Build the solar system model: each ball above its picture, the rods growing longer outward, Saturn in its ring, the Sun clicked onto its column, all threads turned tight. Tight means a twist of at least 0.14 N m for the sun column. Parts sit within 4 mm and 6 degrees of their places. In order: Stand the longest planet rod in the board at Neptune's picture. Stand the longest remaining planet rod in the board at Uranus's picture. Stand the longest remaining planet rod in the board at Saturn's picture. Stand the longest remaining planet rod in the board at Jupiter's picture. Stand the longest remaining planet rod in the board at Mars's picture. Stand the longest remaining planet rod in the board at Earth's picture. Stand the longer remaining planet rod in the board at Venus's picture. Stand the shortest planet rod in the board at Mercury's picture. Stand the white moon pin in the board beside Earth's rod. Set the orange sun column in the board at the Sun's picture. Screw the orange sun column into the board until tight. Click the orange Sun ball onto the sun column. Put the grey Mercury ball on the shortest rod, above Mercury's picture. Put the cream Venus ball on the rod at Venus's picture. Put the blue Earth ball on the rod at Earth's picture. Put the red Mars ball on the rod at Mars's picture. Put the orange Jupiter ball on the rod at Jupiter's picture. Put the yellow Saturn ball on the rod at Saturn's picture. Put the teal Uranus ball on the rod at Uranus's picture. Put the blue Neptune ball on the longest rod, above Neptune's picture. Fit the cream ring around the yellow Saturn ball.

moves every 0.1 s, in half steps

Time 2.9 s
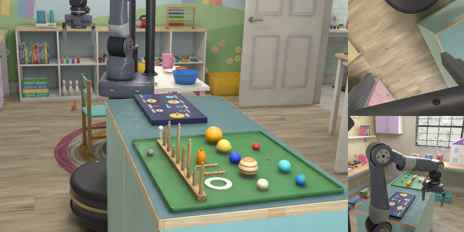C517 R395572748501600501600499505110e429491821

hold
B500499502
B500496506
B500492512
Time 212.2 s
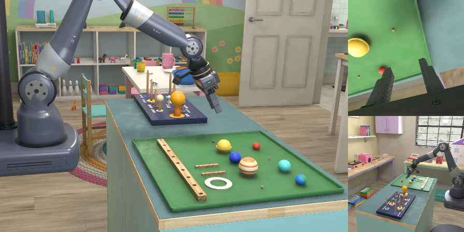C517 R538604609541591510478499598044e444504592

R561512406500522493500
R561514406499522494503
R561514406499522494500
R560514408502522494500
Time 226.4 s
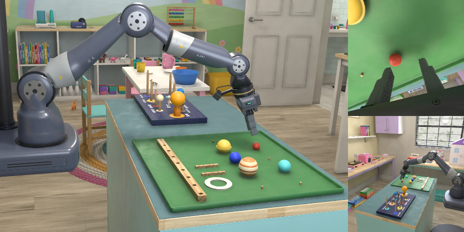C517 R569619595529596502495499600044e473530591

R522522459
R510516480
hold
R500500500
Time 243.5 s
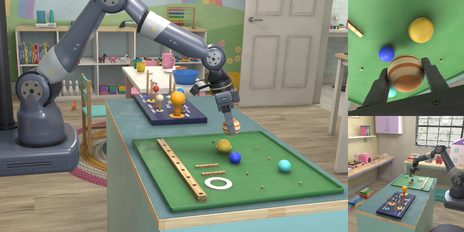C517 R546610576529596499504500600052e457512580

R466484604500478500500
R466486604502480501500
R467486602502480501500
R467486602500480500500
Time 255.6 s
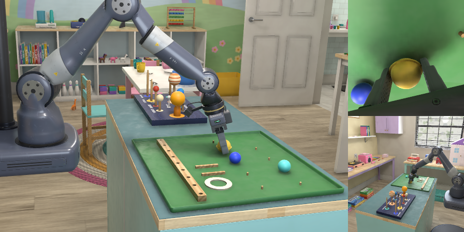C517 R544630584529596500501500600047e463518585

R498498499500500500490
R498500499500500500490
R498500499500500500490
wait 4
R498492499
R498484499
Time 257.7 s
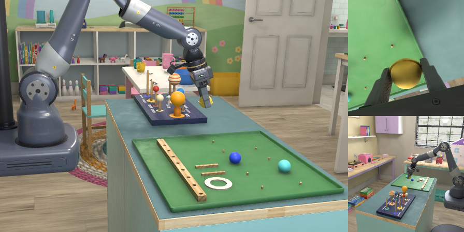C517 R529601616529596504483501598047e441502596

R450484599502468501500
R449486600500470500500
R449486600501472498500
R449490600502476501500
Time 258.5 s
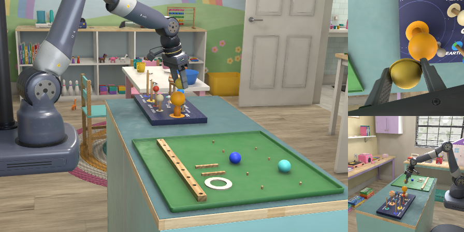C517 R508596661524596515445501584047e432501609

R449490600502478501500
R449492600502478501500
R449492600503478499500
R447490599501476498500
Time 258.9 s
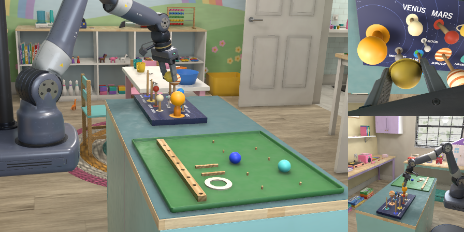C517 R498595681522596519434500575047e430503617

R447490599500476500500
R448492598502476501500
R455494588502470501500
R459494578500468500500
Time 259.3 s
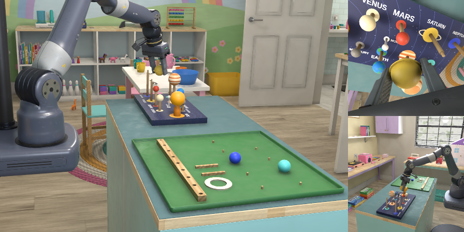C517 R486593705517596523419500559047e429508627

R460500576500478500500
R461506575
R473514552
R485518526
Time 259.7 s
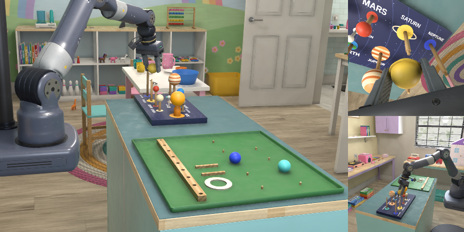C517 R479595720515596524414501550047e429513636

R495512508
hold
R498498499
hold
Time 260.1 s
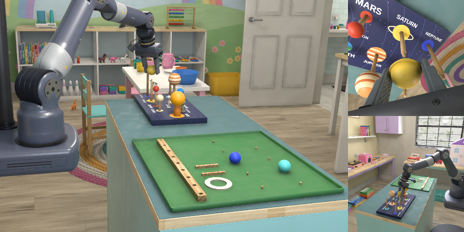C517 R479597722515596524414500551047e429514638

hold
R499502497
R499508497
R499510497
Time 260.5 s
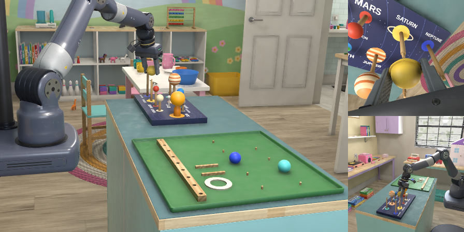C517 R479598722515596524414500551047e429515638

R499510497
R499510497
R499510497
R499510497
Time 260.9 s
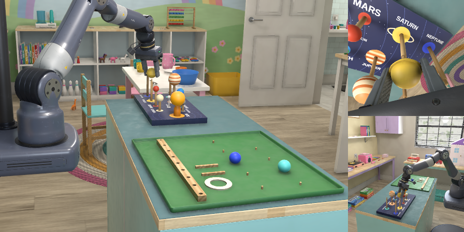C517 R479600722515596524414500551047e429515638

R499508497
R499508497
R499508497
R499508497
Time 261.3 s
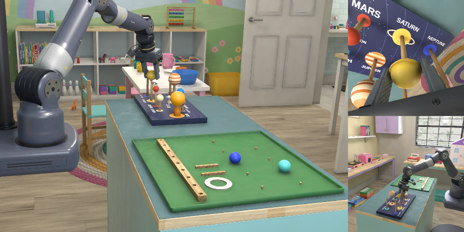C517 R479602721515596524414500551047e430516639

R499508497
hold
R498500499
hold
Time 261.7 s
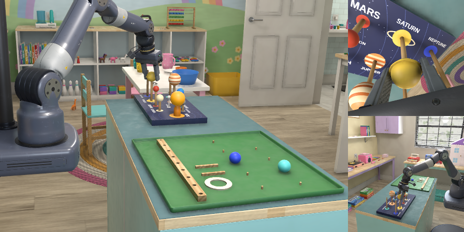C517 R479604721515596524414500551047e430516639

hold
hold
hold
R501498496
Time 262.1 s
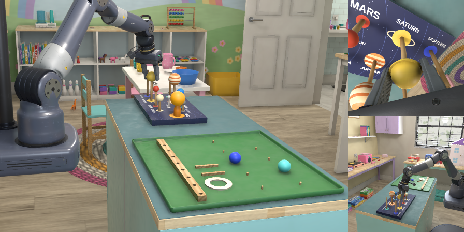C517 R479604721515596524414500551047e430516639

hold
hold
hold
hold
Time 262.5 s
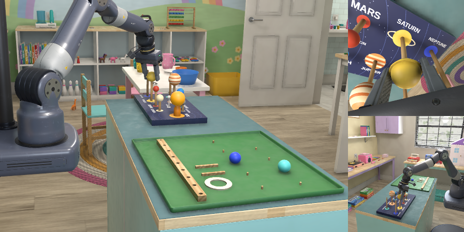C517 R479604721515596524414500551047e430516639

R499498497500500500516
hold
hold
hold
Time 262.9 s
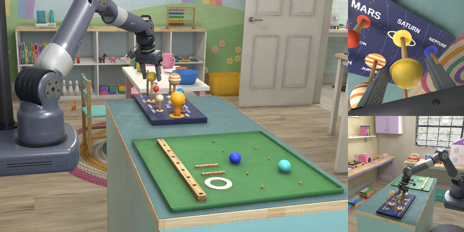C517 R479604721515596524414500551063e430516639

R498494499
R498484499
R499472497
R499460497
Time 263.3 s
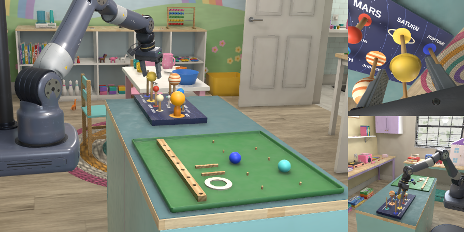C517 R479600721515596524414500551063e429515638

R506454487
R517452470
R532460447
R546478425502502501500
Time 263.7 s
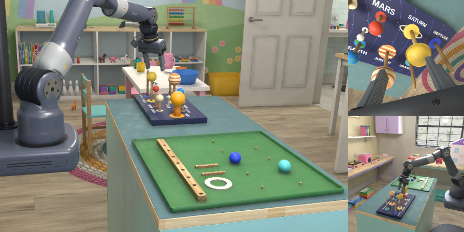C517 R484591713515596525414500551063e429511633

R552492417503512499500
R550500420504524498500
R548504422503530495497
R556508414502528497500
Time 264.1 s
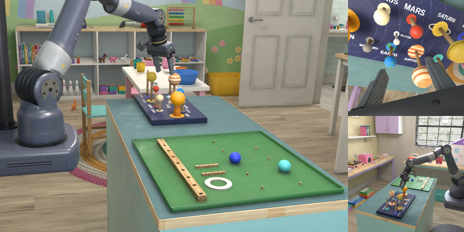C517 R495592696521595524424500565060e430506623

R559512409502522497500
R559514405502520497500
R558512404502520497500
R559512405501520498500
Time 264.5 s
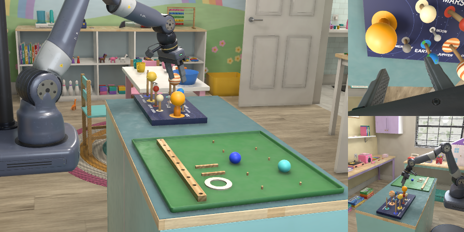C517 R507595675526594522435500576060e433503615

R558514407501520498500
R559514405502520497500
R557512406502518497500
R558512404501518498500
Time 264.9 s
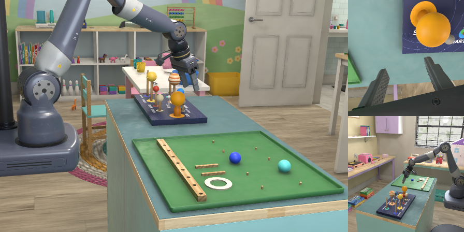C517 R520598655530593520446500584060e437503608

R558512407502520497500
R558514407501520496500
R557514406499518497497
R559514405499520497500
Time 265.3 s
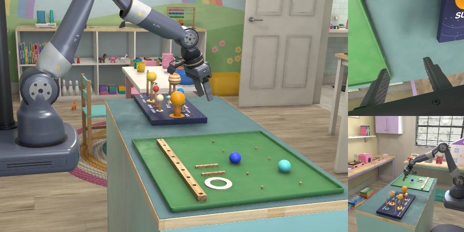C517 R532601634535593516459500591057e442504602

R558512407501520496500
R557512406501520496500
R557512406502520497500
R558512407502518497500
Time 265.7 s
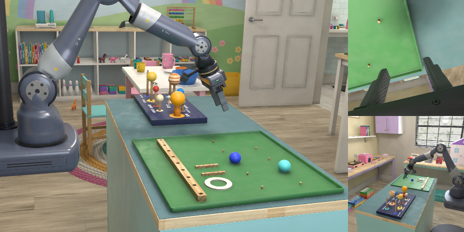C517 R545604614539591511473499596057e449507595

R557514406501518496500
R557514406499520497500
R557512406499520497500
R557512406501520496500
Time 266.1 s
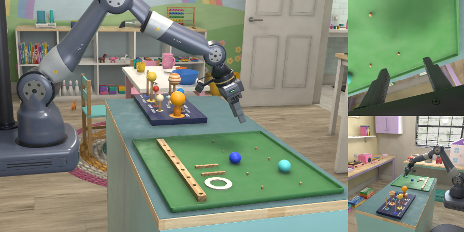C517 R556607596541591506486500599057e458513588

R556512407501520496497
R557512406501520496500
R556512407499520494500
R557514406498520496500
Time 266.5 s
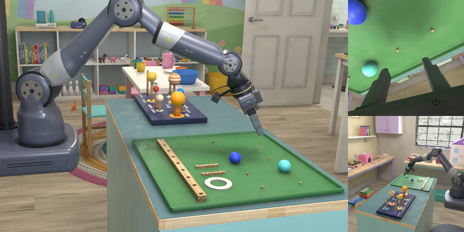C517 R570611573545589499502500600054e466521580

R553514411498522496500
R548512419499528494500
R541514426499522494500
R540520431499510497500
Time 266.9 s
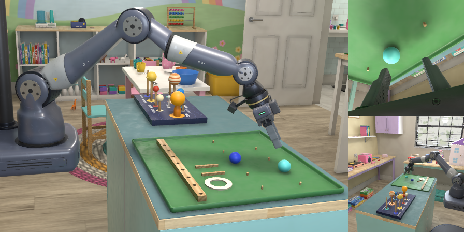C517 R580614555546588491518500598054e474532574

R534526441
R520526465
R507518485
R502506497
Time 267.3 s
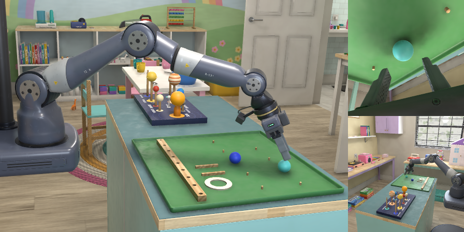C517 R584619548546588491518500598054e478541569

hold
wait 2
R498498499
R498500499
R497510501
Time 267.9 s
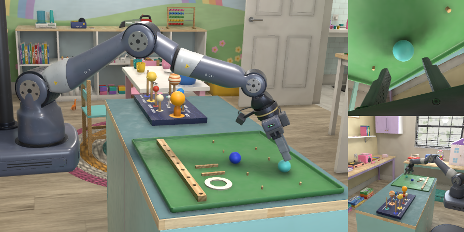C517 R585620548547588491519500598054e478541569

R496522502
R496532502
R499536502
R500532500
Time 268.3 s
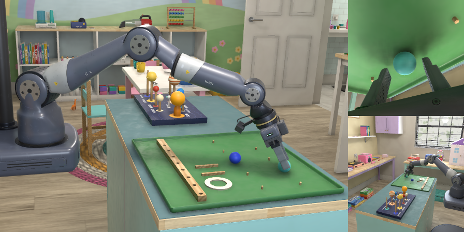C517 R584626549546588491519500598054e480544569

R498524499
R498512499
R497508501
hold
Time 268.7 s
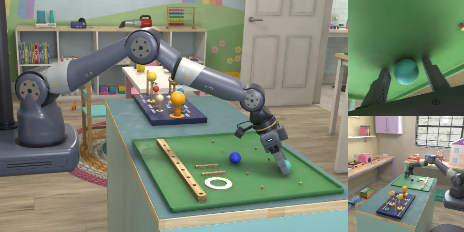C517 R584630549546588491519500598054e481546569

hold
R497498501500500500460
R498498499500500500460
R498498499500500500460
R498498499500500500460
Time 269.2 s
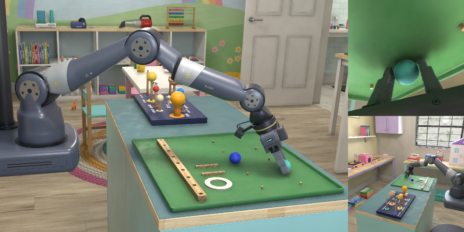C517 R584630549546588491519500598037e481546569

R497498501501500498463
hold
hold
R500498500
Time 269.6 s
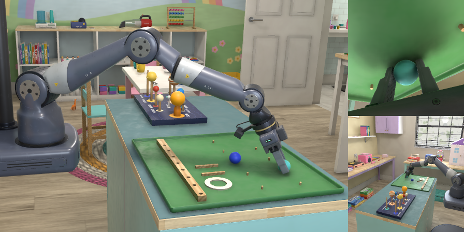C517 R584630549547588492519499598035e480546569

hold
hold
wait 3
R496498502
hold
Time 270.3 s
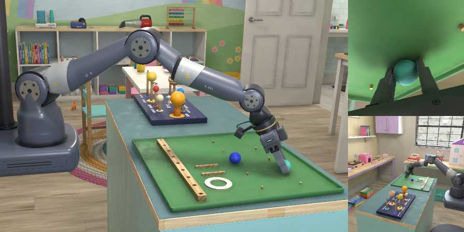C517 R584630549547588492519500598035e480546569

hold
R499490502
R499482502
R497472501
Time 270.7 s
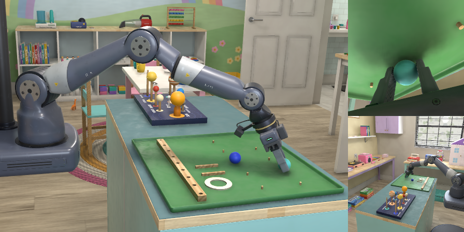C517 R584629549547588491519500598035e480545569

R495466504
R488460518
R482458538
R472462561500496500500
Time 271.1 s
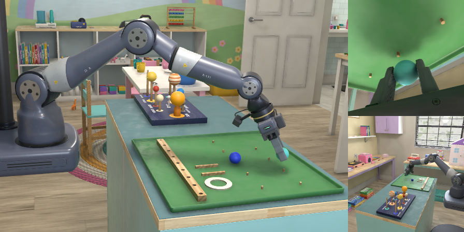C517 R582621553547588492519500598035e477538572

R463468579499492502500
R459474585499482502500
R458478590500474500500
R456480593500476500500
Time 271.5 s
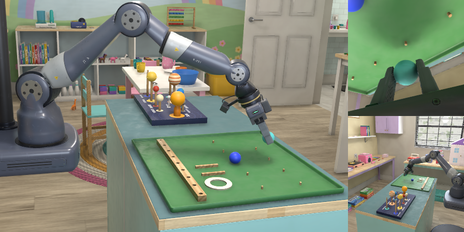C517 R575615571548588497506500600035e471527579

R456480598502480501500
R456480598502482501500
R454480597500482500500
R453480598500482500500
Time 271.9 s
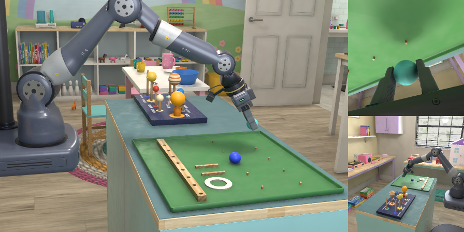C517 R565611593547588504492500600035e464519588

R452480600500482500500
R453480598502482501500
R454478597502482501500
R455478599500482500500
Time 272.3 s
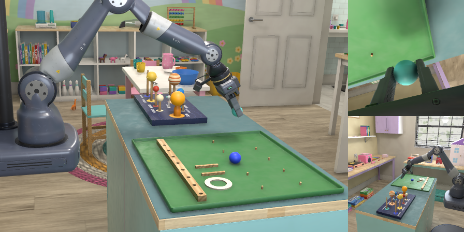C517 R556607615546588510479500598035e457513596

R453480598500482500500
R453480598503482499500
R454480597503484499500
R454480597500484500500
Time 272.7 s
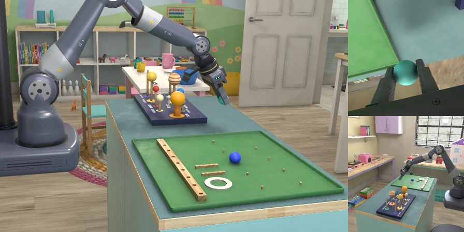C517 R546603636545588516466500594035e450509603

R451480597500482500500
R452480595502482501500
R452480595502482501500
R454480597500482500500
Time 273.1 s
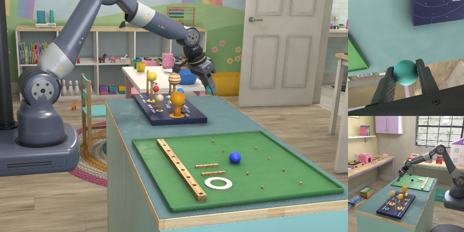C517 R536599658542588522454500589035e445508610

R454478597500482500500
R454480597500482500500
R454480597502482501500
R452480595502482501500
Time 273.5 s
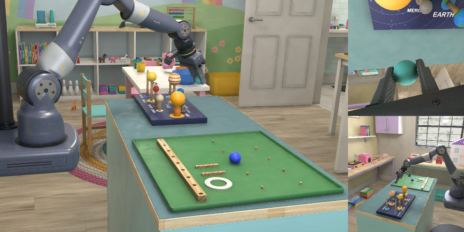C517 R527595680539588527443500582035e442509618

R452478595501482498500
R452478595501482498500
R452480595502482501500
R452480595502480501500
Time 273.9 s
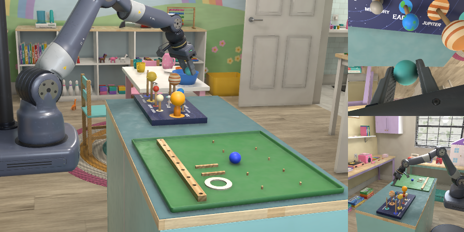C517 R518591698535588532433500574035e439512626

R452482595500478500500
R454484592500472500500
R455488588502468501500
R456494586503478499500
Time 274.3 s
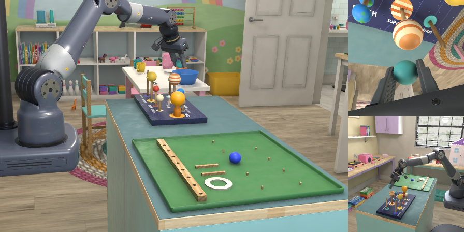C517 R508588722527588538419500558035e439518635

R458500587501490498500
R460516579500496500500
R469528563
R482532536
